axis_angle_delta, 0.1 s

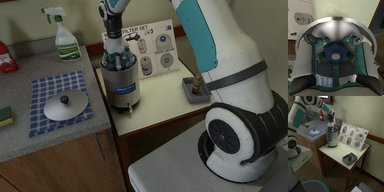R 658 -15 225, 0 0 -100, -48 87 0, 65, tips 0 -41 147, 39 -12 147, 24 33 147, -24 33 147, -39 -12 147. Base. Camera -35 282 741, 62 -38 -69, -55 -84 -4

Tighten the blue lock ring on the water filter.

position: 0.0 0.0 0.0; rotation: 0.00 0.00 1.00 27.0; gripper: 6.2; thumb: 0.0 0.3 0.0; index: -0.4 0.1 0.0; middle: -0.1 -0.2 0.0; ring: 0.2 -0.2 0.0; little: 0.3 0.1 0.0
base: 0.0 0.0 0.0
